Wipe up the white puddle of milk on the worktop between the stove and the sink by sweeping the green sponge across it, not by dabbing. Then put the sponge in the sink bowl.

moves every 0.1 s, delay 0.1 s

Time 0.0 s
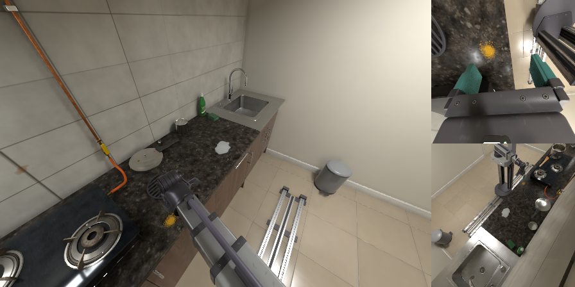C541 R464654322500600500582500443094e480605303

hold
R500500507501499501500
R499500517503497502500
R499500534507494503500
R500499549510491504500
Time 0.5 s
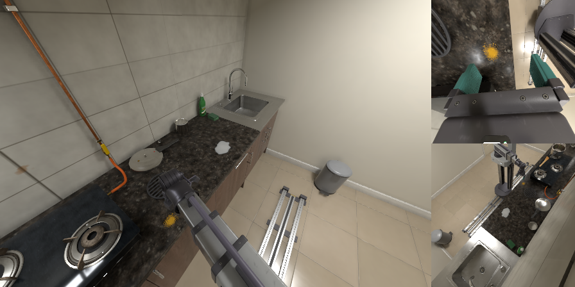C541 R464654327498600503583503445094e481605305

R502498559512490504500
R504497562513490504500
R506495562514490503500
R509494562515490502500
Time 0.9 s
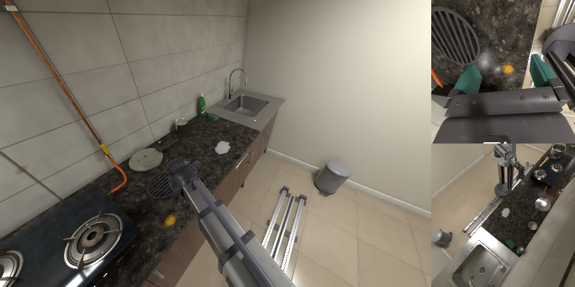C541 R465653350491598518589516458094e482605318

R512493561515490501500
R514492560515490500500
R516491560515490499500
R519491559516491497500
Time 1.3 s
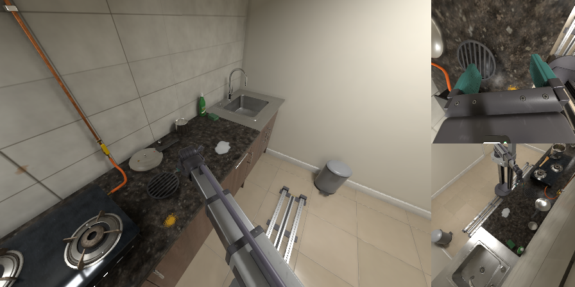C541 R469651373486593535594523475094e487605333

R521490558516491496500
R522489557515492496500
R525488557515492495500
R527487555515492494500
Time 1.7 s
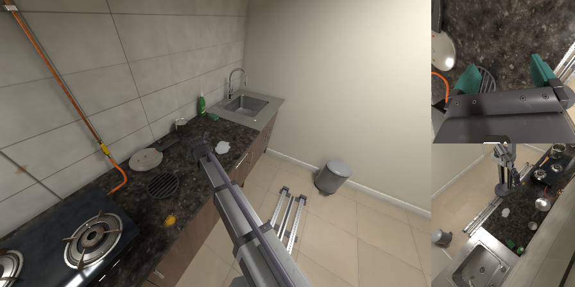C541 R478647397485585551597522491094e494605347

R529486553515492493500
R530485552515493493500
R533485552515493492500
R534485550515494491500
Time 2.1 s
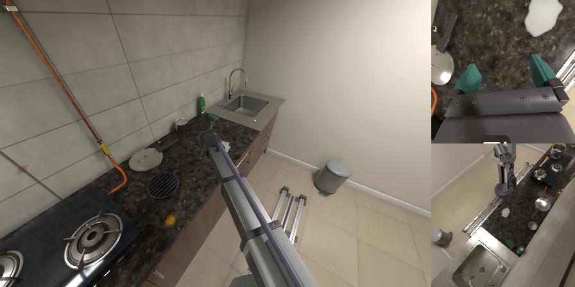C541 R489642418487575565599513505094e502605361

R531486543513495491500
R524489531510496493500
R515493518507498496500
R507496508
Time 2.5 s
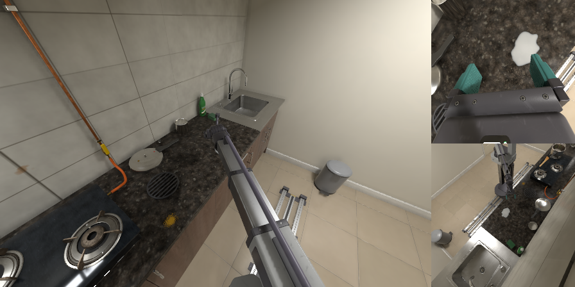C541 R500637433489565575599501513094e511605371

hold
hold
hold
B501500500
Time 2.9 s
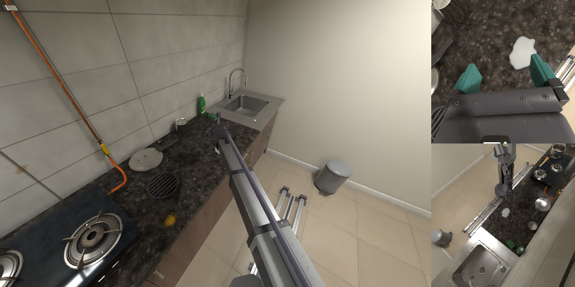C541 R501636434489564576599500513094e512605373

B505500502
B510500504
B515500506
B520500507
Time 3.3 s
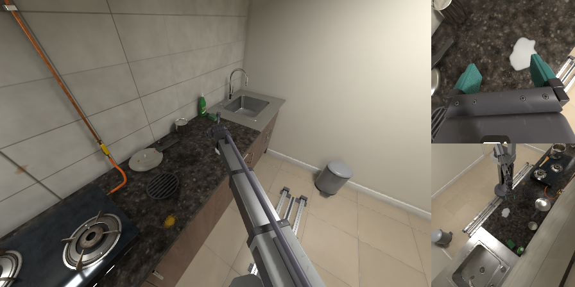C541 R501636434490564577599500513094e512605372

B524500509
B529500511
B534499513
B539498515
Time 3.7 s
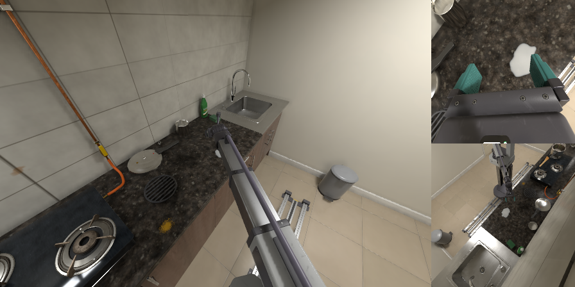C541 R501636434490564577599500513094e512605371

B543498517
B547498518
B551497519
B554496520
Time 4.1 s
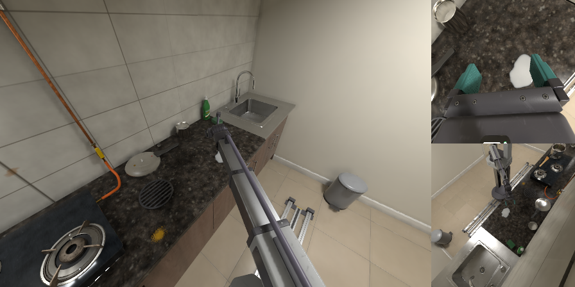C541 R501636434490564576599500513094e512605371

B558495522
B562493524
B565492525
B567491525
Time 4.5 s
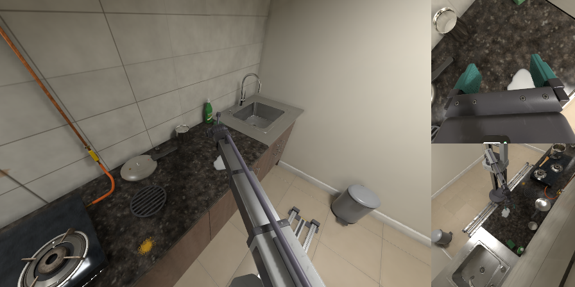C541 R501636434490564576599500513094e511605370

B569489525
B572487527
B574485528
B574484528
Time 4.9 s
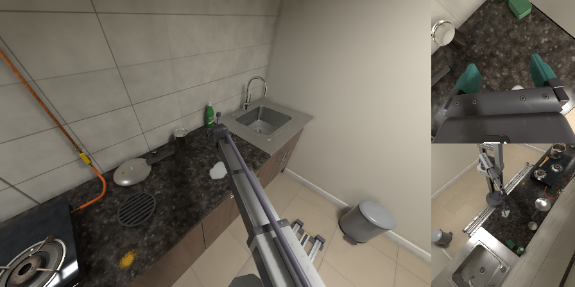C541 R501636434490564576599500513094e510605370

B575483528
B575480529
B576478529
B575477528
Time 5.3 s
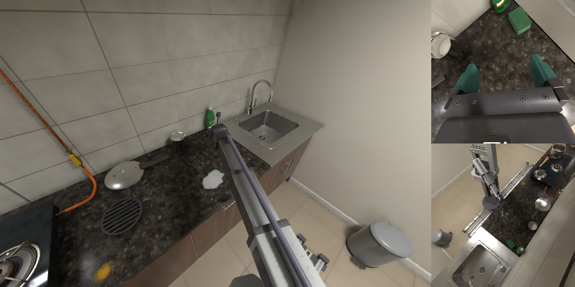C541 R501636434490564576599500513094e510605370

B574476528
B573474529
B571473529
B569473528
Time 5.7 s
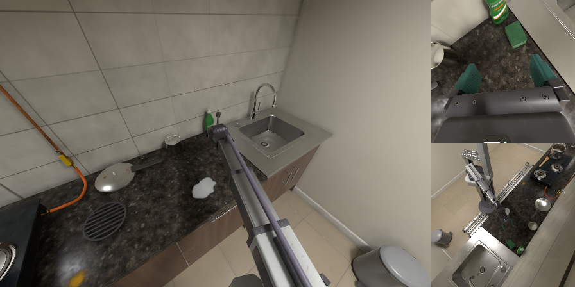C541 R501636434490564576599500513094e510605371

B566472526
B565471526
B562471525
B557471524
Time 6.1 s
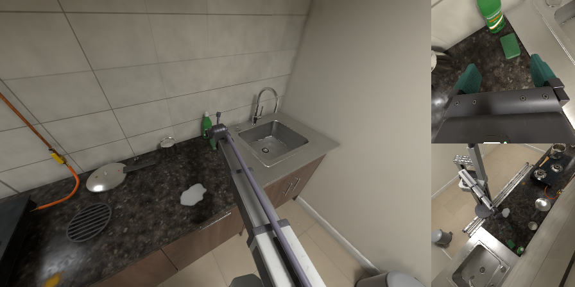C541 R501636434490564577599500513094e510605371

B554472523
B551473522
B548473520
B544474519
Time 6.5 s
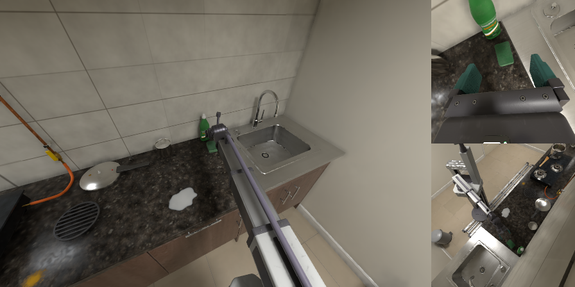C541 R501637434490564576599500513094e510605371

B541476518
B536478516
B531480514
B528482513
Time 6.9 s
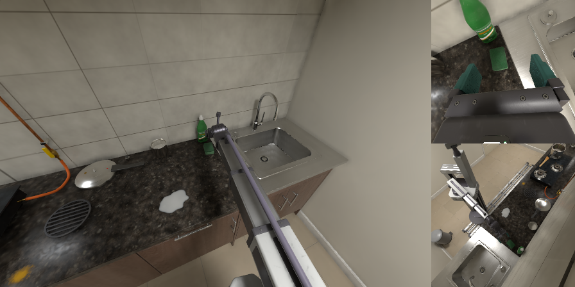C541 R501637434490564576599500513094e512605372

B524484511
B520486509
B515489507
B511492505
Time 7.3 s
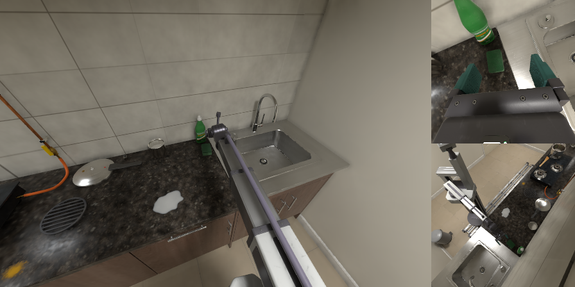C541 R501636434489564576599500513094e511605372

B507495503
hold
hold
hold
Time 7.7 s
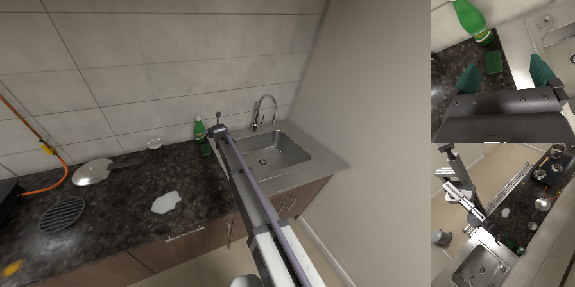C541 R501636434489564576599500513094e512605372

hold
hold
R494500498500499500500
R487500496
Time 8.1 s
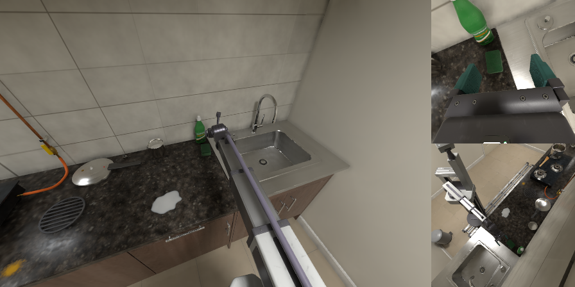C541 R501636434489564576599500513094e512605372

R476500494500497500500
R469500492500496500500
R471500493
R480501495500498500500
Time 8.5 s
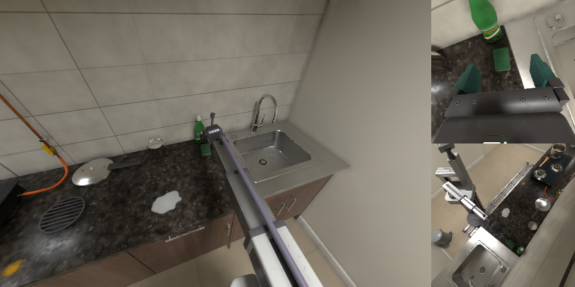C541 R491636431486564576599500517094e506605371

R490501497
R497500499
hold
hold
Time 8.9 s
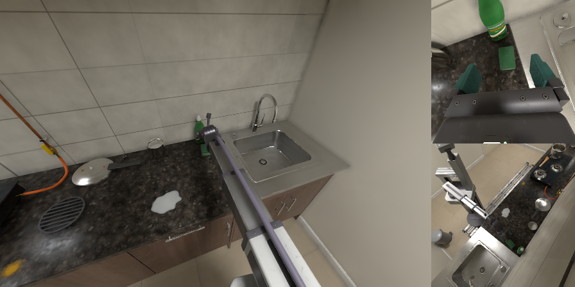C541 R487636430486563576598500518094e502605370

R500500500
R500501500
R500506500e500505501
R500513500e500512501
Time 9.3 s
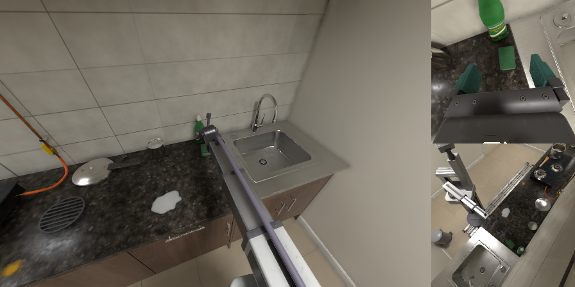C541 R487636430486564576598500518094e502605370

R500521500e500520500
R500526500e499523501
R500531500e499524503
R500531500e499525503
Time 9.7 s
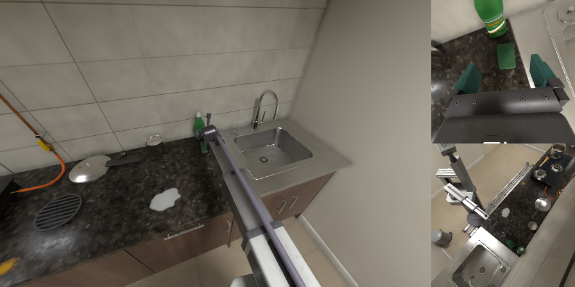C541 R487637430486564575598500518094e502604370

R500530500e499524502
R500529500e500524501
R500528500502500500500e500524501
R500528500e500524501
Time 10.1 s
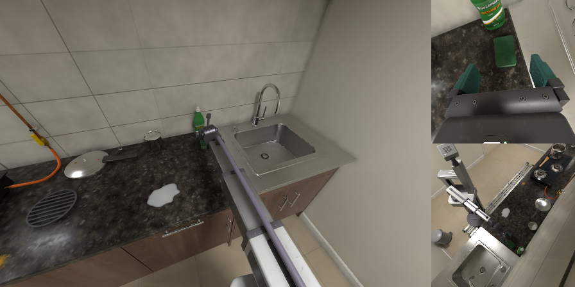C541 R487637430486565574598500518094e502604370

R500527500e500524500
R500528500e500524501
R500528500e500524501
R500527500e500524500
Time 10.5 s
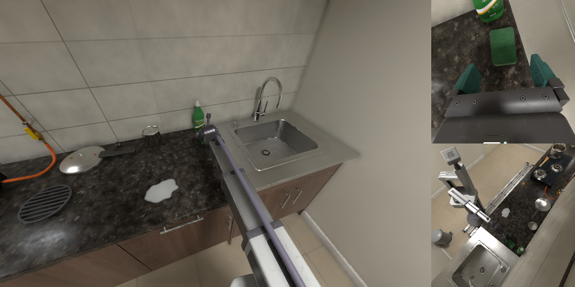C541 R487637430486565575598500518094e502604370

R500523500e500524499
R500516500e500519498
R500508500
hold
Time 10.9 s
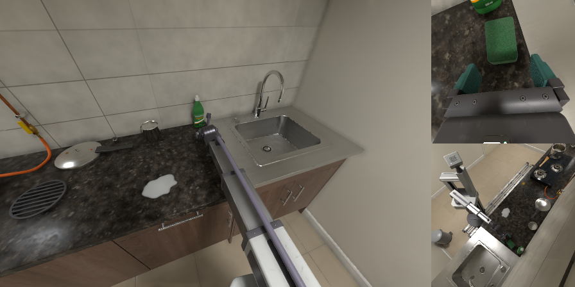C541 R487636430486564576598500518094e502605370

hold
R499503507498500500500
R497506514496501499500
R496509522494502499500
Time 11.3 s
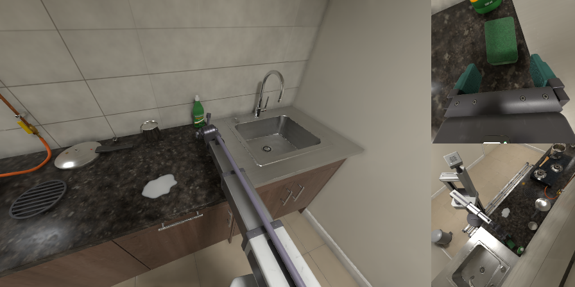C541 R487637432486565574598500518094e502605371

R496510525493502498489
R496511528492502499500
R496510528491502499475
R496508524492502499500
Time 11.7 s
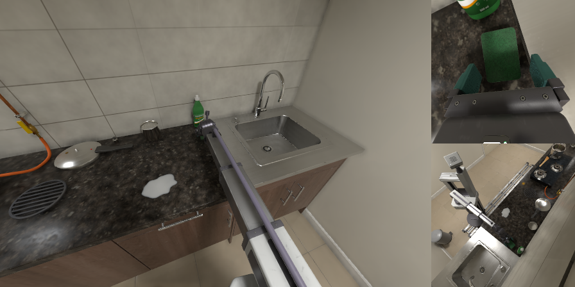C541 R486640441489572569599500516094e499605383

R497506519494502499500
R498504511
hold
hold
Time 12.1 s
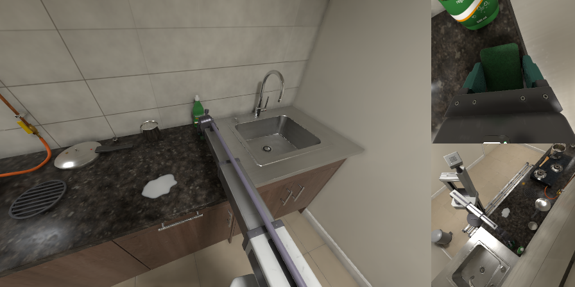C541 R484643449491577563599500513069e496605394

R500499499500500500477
hold
hold
hold
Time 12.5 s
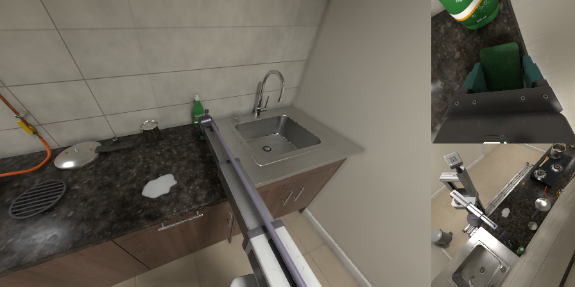C541 R484643449491577563599500513069e496605394

hold
hold
hold
hold
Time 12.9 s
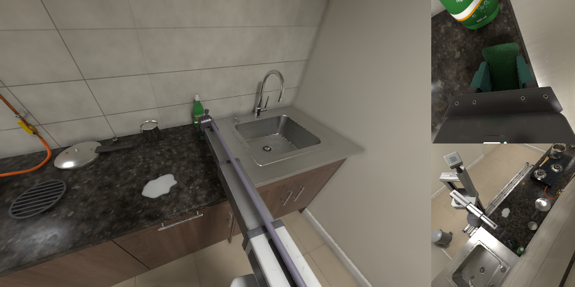C541 R484643449491577563599500513048e496605394

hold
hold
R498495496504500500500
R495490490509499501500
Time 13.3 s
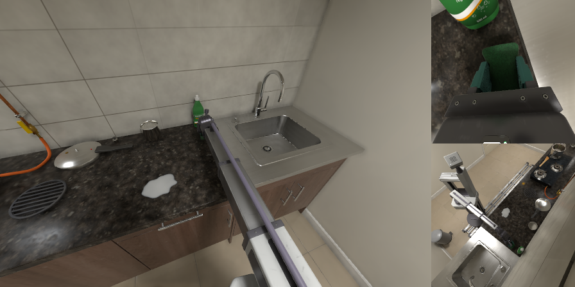C541 R484643449491577563599500513048e496605394

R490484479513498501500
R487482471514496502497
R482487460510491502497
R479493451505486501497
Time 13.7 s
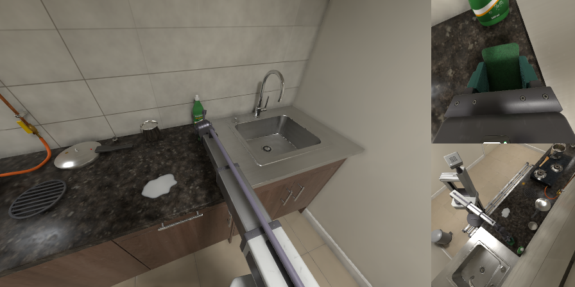C541 R480637440487565575598500517059e495605382

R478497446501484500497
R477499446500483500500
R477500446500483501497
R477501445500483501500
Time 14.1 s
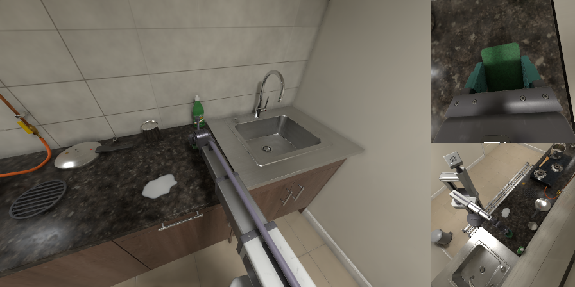C541 R473636421473563573594499535064e495605363

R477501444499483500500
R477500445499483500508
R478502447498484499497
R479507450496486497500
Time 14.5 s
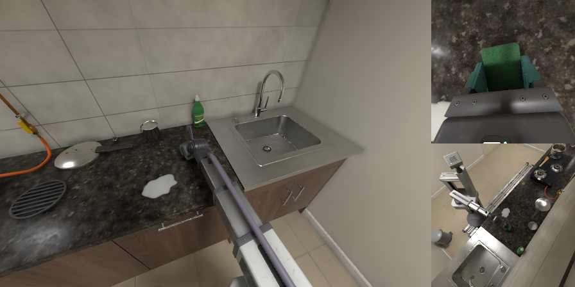C541 R464636399457563565583499556063e495605345

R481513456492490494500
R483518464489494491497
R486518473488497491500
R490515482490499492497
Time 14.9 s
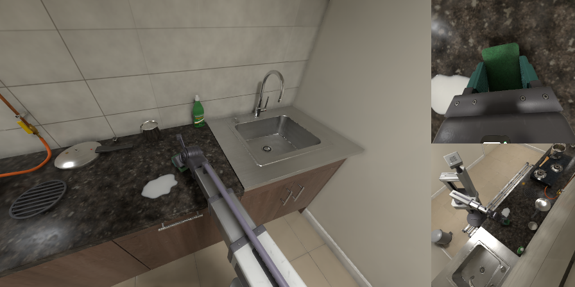C541 R455641380455573551574499567058e490605334

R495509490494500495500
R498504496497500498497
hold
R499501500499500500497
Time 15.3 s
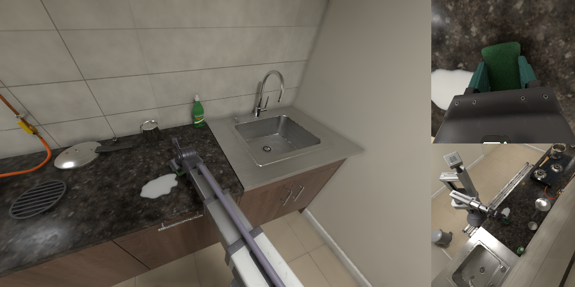C541 R454644377459579545574500567054e486605333

hold
R498501498
R493501493500500500497
R485501487
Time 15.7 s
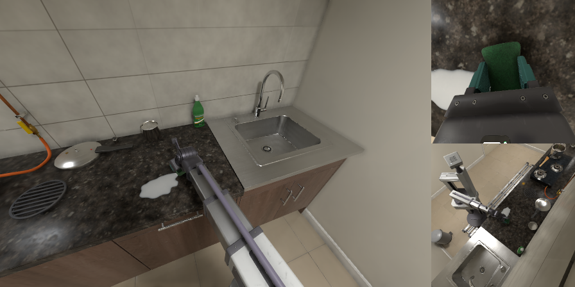C541 R453644376459579545574500567051e486605333

R475501479
R468501472
R465500469
R464500468
